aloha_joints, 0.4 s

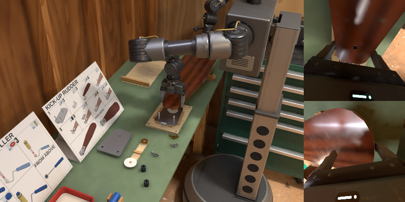R joints 71 78 -102 121 -51 -2 -52, 337 -383 90, 1 37 -93, -2 -93 -37, 110. L joints 85 22 -119 128 -68 -22 -77, 345 179 77, 0 2 -100, -100 1 0, 98. Torso joints 834. Base. Camera -91 1532 1124, 30 -75 -59, -93 -38 0
[1.479, 0.379, -2.082, 2.240, -1.195, -0.393, -1.346, 0.89, 1.248, 1.357, -1.786, 2.107, -0.893, -0.033, -0.907, 1.00, 0.834, 0.000, 0.000, 0.000]

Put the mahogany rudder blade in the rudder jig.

[1.468, 0.382, -2.077, 2.236, -1.182, -0.406, -1.358, 0.80, 1.237, 1.351, -1.787, 2.099, -0.877, -0.028, -0.914, 1.00, 0.835, 0.000, 0.000, 0.000]
